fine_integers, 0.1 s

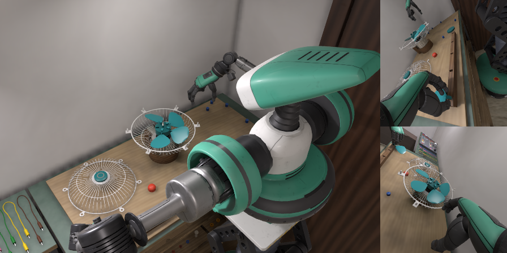R 529 -207 233, 0 1 -100, 50 87 1, 78, tips 15 0 124, 23 93 125, 6 93 125, -10 40 65, -22 39 59. L 265 420 72, -1 0 -100, -48 88 0, 18, tips 15 -30 125, 24 -63 125, 7 -63 125, -10 -40 66, -21 -40 59. Base. Camera -349 637 1159, 56 -49 -67, -64 -77 4
52878,-20700,23313,-8104,-30310,-189,7833,1480,-19,12422,2345,9301,12523,624,9327,12518,-966,4014,6549,-2170,3887,5939,26500,41953,7188,7683,-30394,40,1775,1487,-3039,12451,2382,-6295,12515,651,-6333,12535,-975,-4049,6576,-2118,-3956,5909,0,0,0

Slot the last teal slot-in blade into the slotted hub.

52883,-20711,23309,-8103,-30310,-190,7844,1463,-5,12424,2341,9306,12520,619,9371,12517,-966,4024,6496,-2155,3888,5943,26511,41959,6657,7686,-30399,31,1765,1499,-3052,12381,2379,-6288,12516,649,-6373,12464,-979,-4049,6575,-2099,-3965,5896,-2,-9,-1
